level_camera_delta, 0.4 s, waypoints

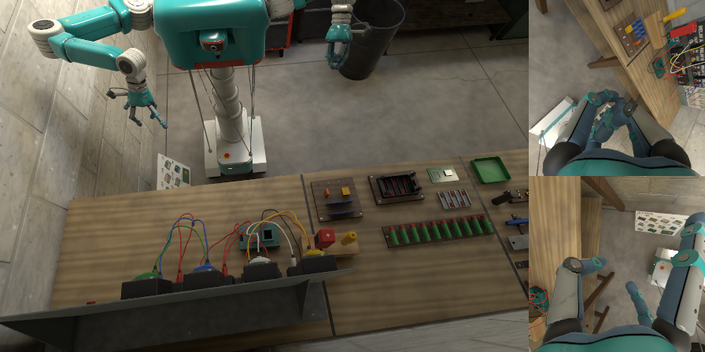R -428 827 607, -10 94 -32, 49 33 81, 43, tips 0 -28 123, 96 0 109, 0 28 123, -96 0 108. L 254 693 739, -1 78 -63, 32 -59 -74, 0, tips 0 -22 80, 6 0 122, 0 8 98, -6 0 122. Base. Camera 1860, 1 91 42, 100 -1 0

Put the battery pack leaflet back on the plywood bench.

R459580534513527493501t500501500i501500500m500500500r500500500 L500500500t500499505i500500499m500509489r500500500 B500500500
